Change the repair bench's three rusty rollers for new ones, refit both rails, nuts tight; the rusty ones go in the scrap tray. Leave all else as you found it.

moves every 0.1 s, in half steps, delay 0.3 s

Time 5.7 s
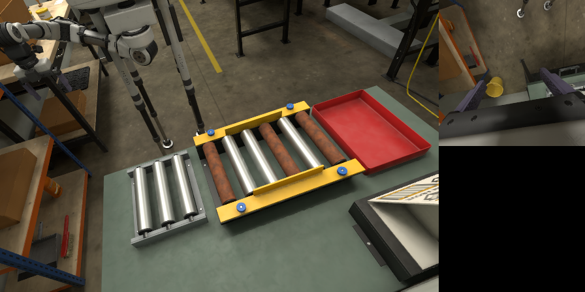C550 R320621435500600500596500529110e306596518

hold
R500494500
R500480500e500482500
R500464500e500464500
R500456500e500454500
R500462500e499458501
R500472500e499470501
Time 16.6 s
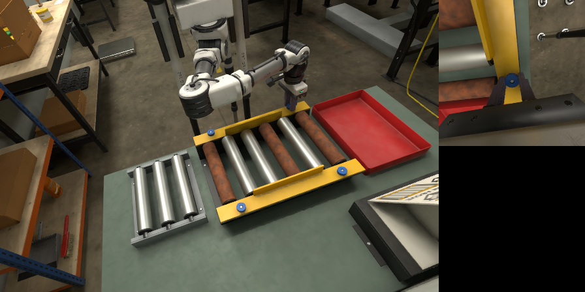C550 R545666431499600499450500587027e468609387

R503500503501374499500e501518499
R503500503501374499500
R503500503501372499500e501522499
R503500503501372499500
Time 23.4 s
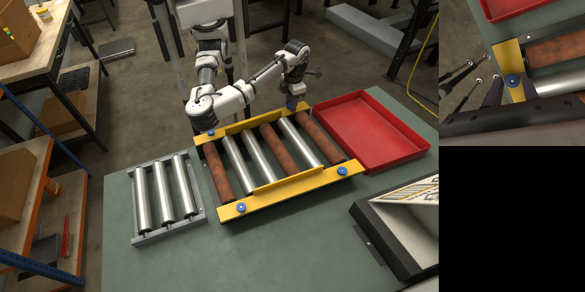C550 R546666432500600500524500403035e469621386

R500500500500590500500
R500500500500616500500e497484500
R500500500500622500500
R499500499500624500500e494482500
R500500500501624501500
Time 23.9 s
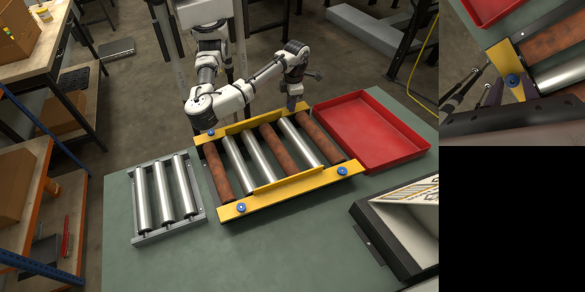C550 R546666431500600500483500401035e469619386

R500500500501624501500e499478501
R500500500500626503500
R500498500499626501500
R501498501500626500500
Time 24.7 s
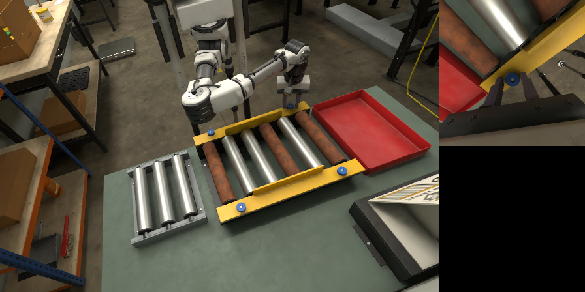C550 R546666431500600500404500527035e468614386

R500500500499624501500
R500500500500624500500e499474504
R500500500501626501500
R500500500501626501500e494472503
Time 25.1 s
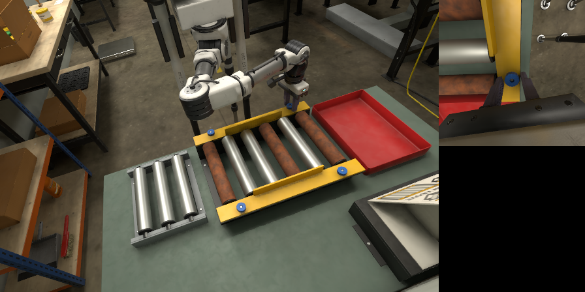C550 R546666431500600500462500592035e468609387

R500500500500626500500
R500500500500624500500e499470507
R500500500500624500500
R500500500500626500500
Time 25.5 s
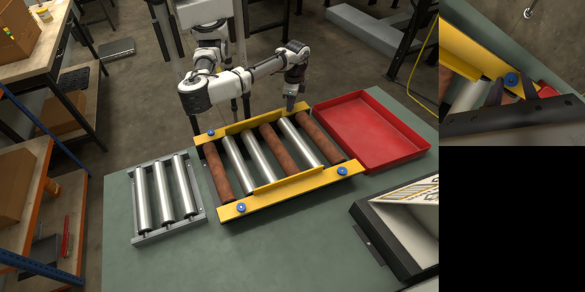C550 R546666431500600500558500582035e467602388

R500500500500626500500e500468508
R500500500501622501487
R500498500501604501500
R499500499500572500500e499478507
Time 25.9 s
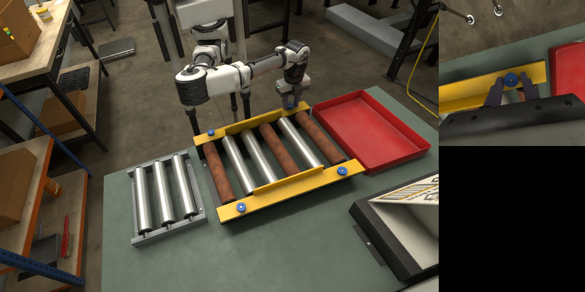C550 R546666431500600500599500517035e467598388

R500500500500502500500
R501500499500432500500
R501500499499390499500e500530492
R501500499500376497495
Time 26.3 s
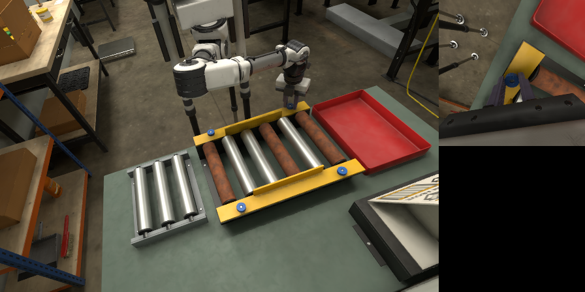C550 R546666432500600500585500447027e467593390

R501500499500374497500e500530494
R501500499501374499500
R503500500500372497500e504528496
R503500500500372497500
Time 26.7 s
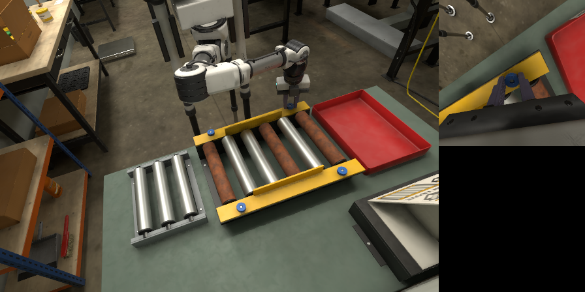C550 R546666432500600500598500519027e467599388

R503500500500372497500e501526496
R503500500500372497500
R503500500500372497500
R503500500501374499500e503524497
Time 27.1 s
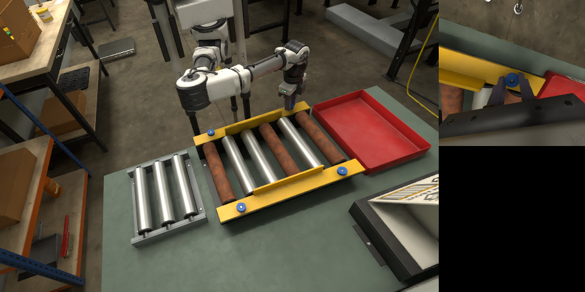C550 R546666431500600500556500583026e467603387

R504500501501374499500
R504500501501372499500e503522497
R504500501501372499500
R504500501501372499500e504520498
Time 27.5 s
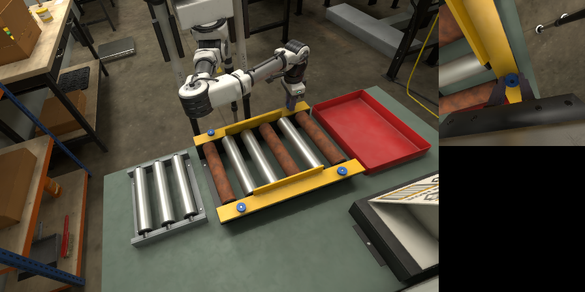C550 R546666431499600500471500596026e467608387

R504500501501372499500
R503500503501372499500e501518499
R503500503501374499500
R503500503501374499500
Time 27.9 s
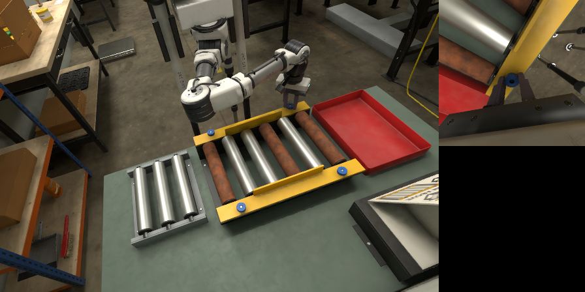C550 R546666431499600499407500536026e468613386

R503500503501372499500e503518500
R501500501501372499500
R501500501501372499500
R501500501501376499514e500520500
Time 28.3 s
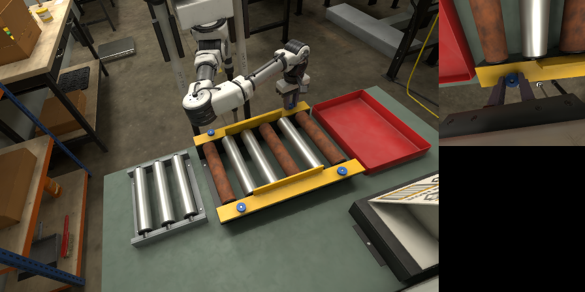C550 R546666431500600499413499450026e469617386

R501500501501396499509
R501500501503428500500
R501500501503498500500e501500501
R500500500500566500500e497486500
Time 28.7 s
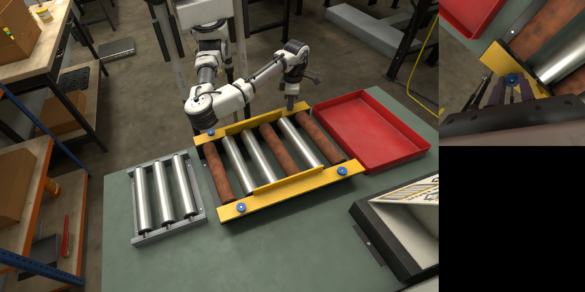C550 R546666431500600499486499401026e469620386

R499500499500608500500
R500500500500622500500e500486500
R500500500500626500500
R500500500500626503500e500478500
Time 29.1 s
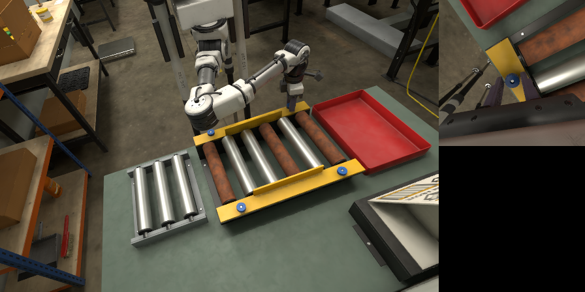C550 R546666431500600500494500400035e469620386

R500500500501624501500
R500500500500624500500
R500498500500626500500e500478503
R500500500499626501500
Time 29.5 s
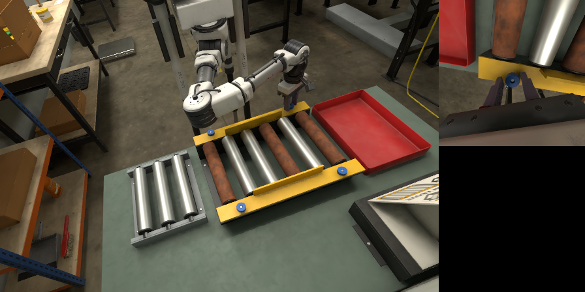C550 R546666431500600500419500442035e468617386

R500500500500626503500
R500500500501624501500e499484501
R500500500500624500500
R500500500500626500500e494472503
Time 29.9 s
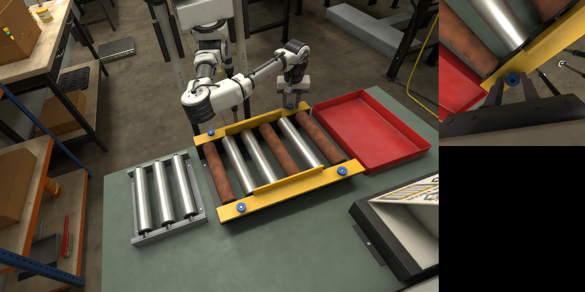C550 R546666431500600500404500528035e468613386

R500500500500626500500
R500500500500624500500
R500500500501624501500e499476504
R500500500501626501500
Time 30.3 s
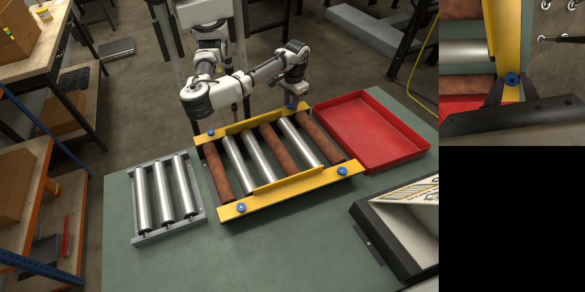C550 R546666431500600500462500592035e468609387

R499500499499626501500
R500500500500626500500e497472506
R500500500500624500500
R500500500500624500500e499468507
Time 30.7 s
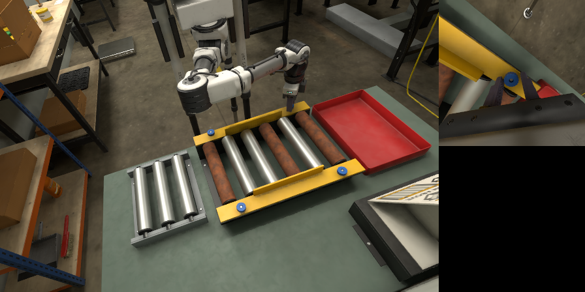C550 R546666431500600500548500588035e467604387

R500500500501626501500
R500500500501622501487e496468507
R500500500500604500500
R500500500500580500500
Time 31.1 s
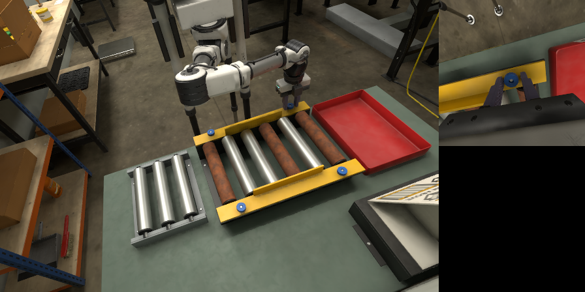C550 R546666431500600500599500517035e467598389

R500500500500546500500
hold
hold
R501500499500500500495
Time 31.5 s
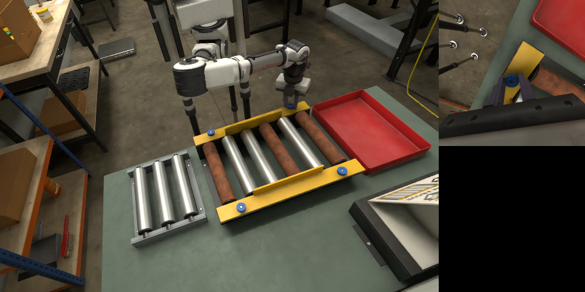C550 R546666431500600500584500445026e467592390

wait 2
R501500499500454500500
R501498499500410500500e498520493
R501498499499384499500
R503498500500378497500e503528494
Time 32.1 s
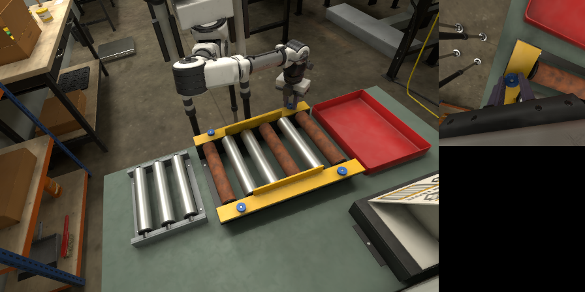C550 R546666431500600500579500439026e467592390

R503498500501374499500
R503498500500372497500e498530493
R503498500500372497500
R503498500501374499500e500526494
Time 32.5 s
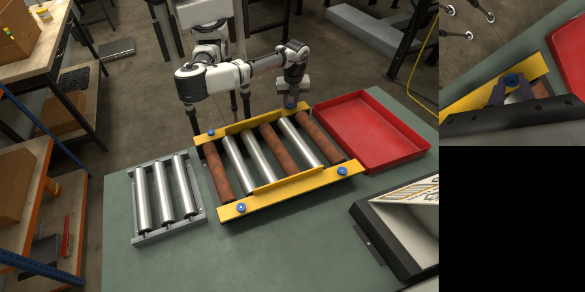C550 R546666431500600500600500507026e467597389

R503498500501374499500
R503498500501372499500
R503498500501372499500e501528496
R504498501503374497500
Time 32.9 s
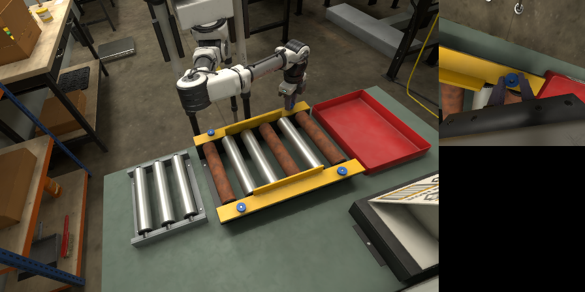C550 R546666431499600500547501588026e467604387

R504498501503374497500e501520499
R504498501501372499500
R504498501501372499500
R504498501501374499500e503526497
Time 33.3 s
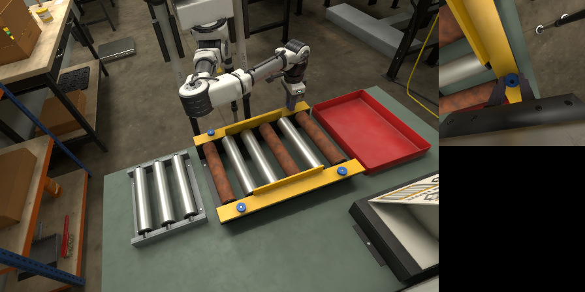C550 R546666431499600499471500596026e468609387

R504498501501374499500
R503498503501372499500e501518499
R503498503501372499500
R503498503501372499500e503516500
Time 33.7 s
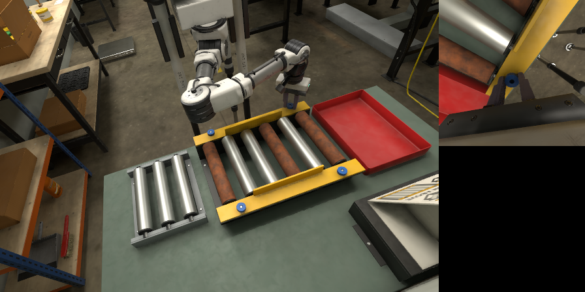C550 R546666431499600499407499537026e468613386

R503498503501374499500
R503498503501374499500e499516499
R501498501503372500500
R501498501503376500515e500514500
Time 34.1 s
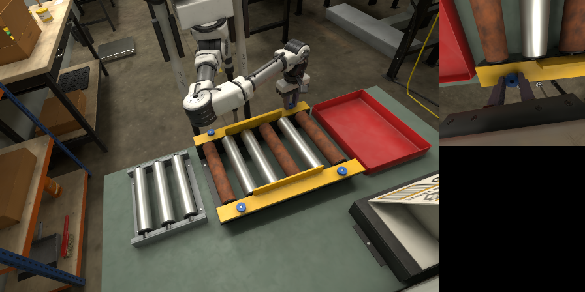C550 R546666431499600499414499450026e469617386

R501498501501394499509
R501498501501426499500
R501498501501498499500
R501500501501568499500e497494500
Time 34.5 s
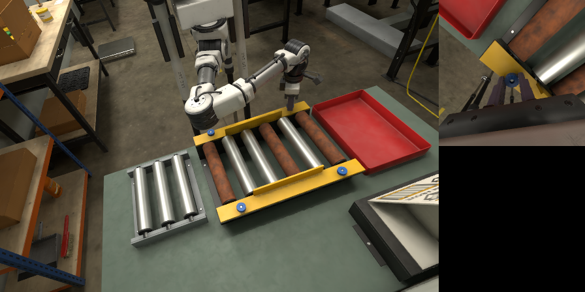C550 R546666431500600499495499400026e469620386

R500500500500608500500
R499500499501622501500e497482500
R500500500501624501500
R500500500500626500500
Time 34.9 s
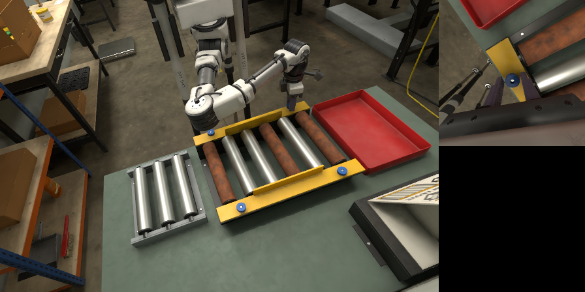C550 R546666432500600500493500400035e469621386

R500500500500626500500e499484501
R500500500500626500500
R500500500500624503500e500478500
R500500500500624503500
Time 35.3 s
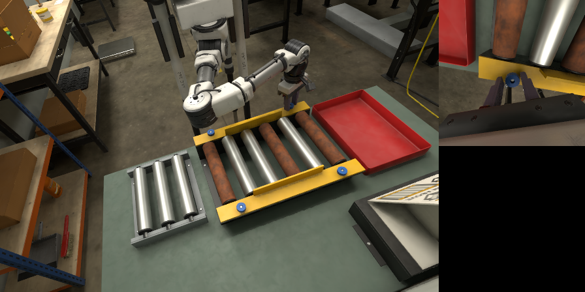C550 R546666431500600500419500442035e469618386

R500500500500624500500e496476502
R499500501500626500500
R500500500500626500500e497476503
R500500500501626501500
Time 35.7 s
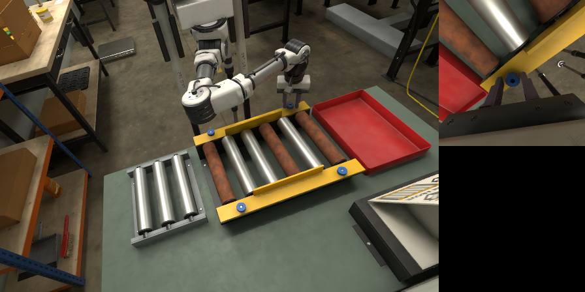C550 R546666431500600500407500538035e468613386

R500500500501624501500e497478503
R500500500500624500500
R500500500499626501500e497470503
R500500500501626501500
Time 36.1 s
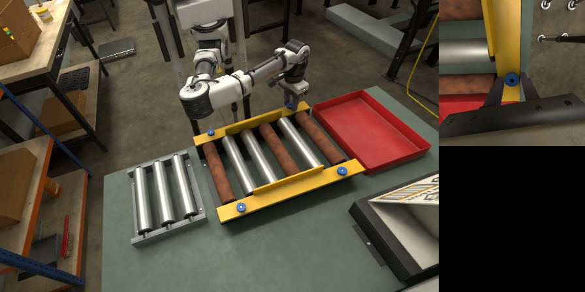C550 R546666431500600500462500592035e468609387

R500500500501624501500e496472504
R500500500500624500500
R500500500499626501500
R500500500500626500500e499470507
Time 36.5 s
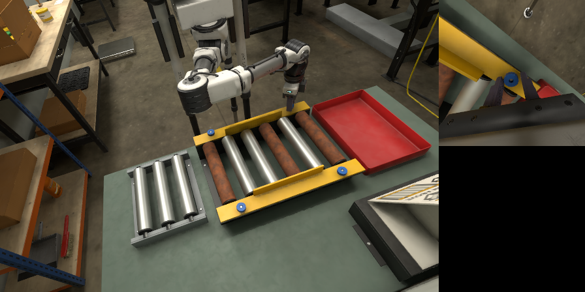C550 R546666431500600500548500588035e467604387

R499500499500626500500
R500500500500622500487e497466509
R500500500500604500500
R500498500500572500500
